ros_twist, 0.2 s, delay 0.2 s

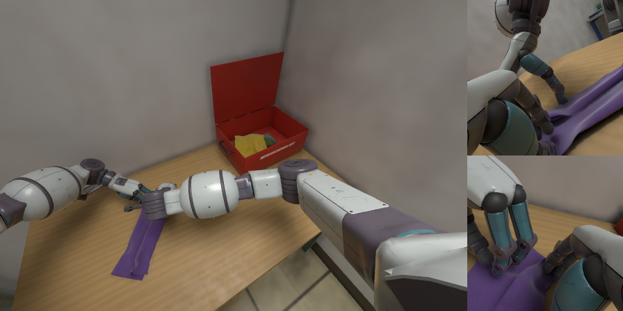R 580 183 823, 6 13 -99, 98 -18 3, 78, tips 22 9 153, 30 108 155, 6 107 154. L 608 274 827, -13 -38 -92, 32 86 -40, 10, tips 22 -42 153, 30 -73 155, 6 -73 155. Base. Head -12 45. Camera 115 -17 1545, 69 -15 -71, -21 -98 0

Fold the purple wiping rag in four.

right_twist: {linear: {x: 0.000, y: 0.000, z: 0.000}, angular: {x: 0.00, y: 0.00, z: 0.00}}
right_gripper: {position: 0.077}
right_thumb: {thumb_x: 0.000, thumb_y: 0.000, thumb_z: 0.000}
right_index: {index_x: 0.000, index_y: 0.000, index_z: 0.000}
right_middle: {middle_x: 0.000, middle_y: 0.000, middle_z: 0.000}
left_twist: {linear: {x: 0.001, y: 0.000, z: 0.026}, angular: {x: 0.00, y: 0.00, z: 0.00}}
left_gripper: {position: 0.014}
left_thumb: {thumb_x: 0.000, thumb_y: 0.000, thumb_z: 0.000}
left_index: {index_x: 0.000, index_y: 0.000, index_z: 0.000}
left_middle: {middle_x: 0.000, middle_y: 0.000, middle_z: 0.000}
cmd_vel: {linear: {x: 0.000, y: 0.000}, angular: {z: 0.00}}
head: {pan: 0.00, tilt: 0.00}
